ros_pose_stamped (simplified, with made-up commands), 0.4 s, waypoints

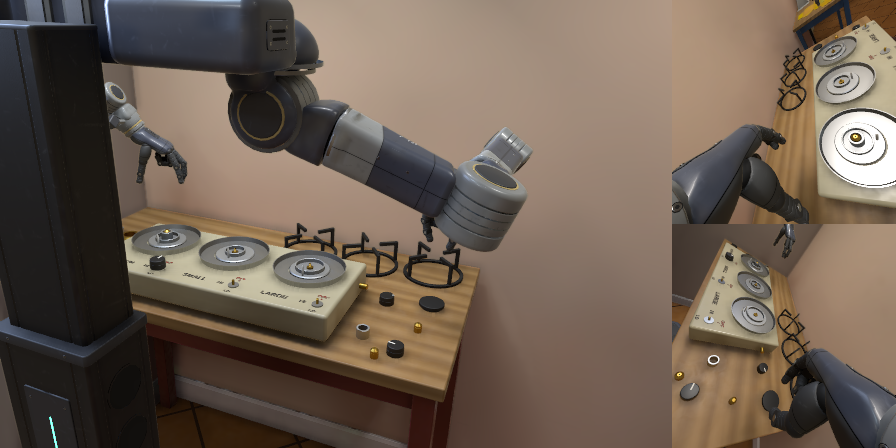R 437 -401 212, 0 -1 -100, 51 86 0, 23, tips 15 21 124, 15 73 125, 6 43 74, -10 40 66, -22 39 60. L 541 376 208, 0 0 -100, -50 87 0, 93, tips 15 7 124, 24 -101 125, 6 -101 126, -10 -40 66, -21 -39 59. Base. Camera -564 -544 637, 87 32 -37, 36 -93 3
right_pose: {position: {x: 0.4374, y: -0.4008, z: 0.2119}, orientation: {x: 0.263, y: 0.965, z: -0.002, w: 0.003}}
right_gripper: {position: 0.0226}
right_thumb: {thumb_x: 0.0145, thumb_y: 0.0206, thumb_z: 0.1239}
right_index: {index_x: 0.0147, index_y: 0.0734, index_z: 0.1250}
right_middle: {middle_x: 0.0061, middle_y: 0.0431, middle_z: 0.0742}
right_ring: {ring_x: -0.0097, ring_y: 0.0402, ring_z: 0.0658}
right_little: {little_x: -0.0215, little_y: 0.0394, little_z: 0.0598}
left_pose: {position: {x: 0.5411, y: 0.3757, z: 0.2075}, orientation: {x: 0.256, y: -0.967, z: 0.000, w: 0.000}}
left_gripper: {position: 0.0935}
left_thumb: {thumb_x: 0.0151, thumb_y: 0.0075, thumb_z: 0.1244}
left_index: {index_x: 0.0238, index_y: -0.1009, index_z: 0.1253}
left_middle: {middle_x: 0.0060, middle_y: -0.1011, middle_z: 0.1256}
left_ring: {ring_x: -0.0102, ring_y: -0.0400, ring_z: 0.0657}
left_little: {little_x: -0.0211, little_y: -0.0392, little_z: 0.0593}
base: {forward: 0.0000, left: 0.0000, turn_left: 0.000}

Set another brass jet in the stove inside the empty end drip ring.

right_pose: {position: {x: 0.3656, y: -0.3605, z: 0.1482}, orientation: {x: 0.145, y: 0.989, z: -0.001, w: 0.001}}
right_gripper: {position: 0.0173}
right_thumb: {thumb_x: 0.0147, thumb_y: 0.0258, thumb_z: 0.1239}
right_index: {index_x: 0.0154, index_y: 0.0682, index_z: 0.1251}
right_middle: {middle_x: 0.0057, middle_y: 0.0436, middle_z: 0.0742}
right_ring: {ring_x: -0.0098, ring_y: 0.0410, ring_z: 0.0656}
right_little: {little_x: -0.0213, little_y: 0.0394, little_z: 0.0598}
left_pose: {position: {x: 0.5429, y: 0.3762, z: 0.2061}, orientation: {x: 0.256, y: -0.967, z: 0.000, w: 0.001}}
left_thumb: {thumb_x: 0.0152, thumb_y: 0.0075, thumb_z: 0.1247}
left_index: {index_x: 0.0239, index_y: -0.1006, index_z: 0.1251}
left_middle: {middle_x: 0.0060, middle_y: -0.1013, middle_z: 0.1256}
left_ring: {ring_x: -0.0103, ring_y: -0.0399, ring_z: 0.0657}
left_little: {little_x: -0.0209, little_y: -0.0395, little_z: 0.0587}
